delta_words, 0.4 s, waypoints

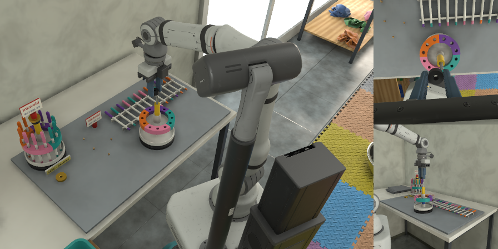R -58 781 941, 0 100 0, 63 0 78, 27. Base. Camera 1033, 4 70 71, 100 -6 0

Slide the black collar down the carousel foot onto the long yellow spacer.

R right 8 down 12 away 10 tipaway 0 close 4 B500500500
